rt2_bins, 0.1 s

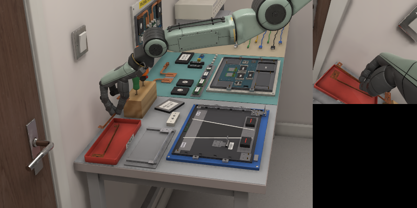R 851 -129 119, 5 -4 -100, 90 -43 6, 0, tips 19 48 149, 30 64 150, 8 64 150, -14 51 67. Base. Camera 883 1237 753, -11 -90 -42, -99 14 -5

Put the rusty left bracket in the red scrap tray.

0 128 128 122 128 128 128 255 128 128 128 128 128 128 128 128 128 128 128 128 128 128 128
